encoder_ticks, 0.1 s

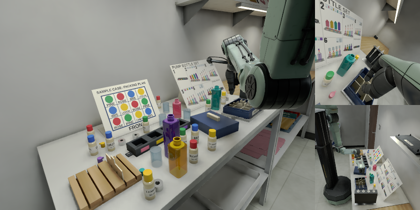R joints 25 2 108 -20 -72 28, 536 -271 143, 7 -8 -99, 59 -80 11, 2, tips 19 41 148, 22 72 151, 8 52 89, -13 48 79. Torso joints 786. Base. Camera -135 324 378, 91 -26 -33, -30 -95 -7
2333,2076,3274,1822,1231,2371,2,19,41,148,22,72,151,8,52,89,-13,48,79,786,0,0,2048

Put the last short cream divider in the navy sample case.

2327,2053,3317,1895,1230,2276,2,19,41,148,22,71,151,8,52,89,-13,48,79,786,0,0,2048
